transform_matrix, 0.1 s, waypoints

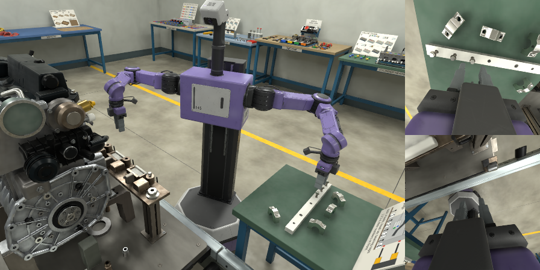R 319 -410 176, 0 0 -100, -50 -86 0, 30. L 261 564 97, 0 0 -100, 93 -37 0, 34. Base. Camera 1288 404 823, -82 -31 -49, -37 93 3
right matrix: 0.864 -0.504 -0.002 0.319 -0.504 -0.864 0.005 -0.410 -0.004 -0.003 -1.000 0.176; gripper: 0.030
left matrix: 0.368 0.930 -0.003 0.261 0.930 -0.368 -0.003 0.564 -0.004 -0.001 -1.000 0.097; gripper: 0.034
base: 0.000 0.000 0.000

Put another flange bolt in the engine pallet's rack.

right matrix: 0.861 -0.508 0.006 0.319 -0.508 -0.861 0.009 -0.411 0.000 -0.011 -1.000 0.175; gripper: 0.029
left matrix: 0.371 0.929 0.001 0.261 0.929 -0.371 0.000 0.564 0.000 0.001 -1.000 0.096
base: 0.000 0.000 0.001
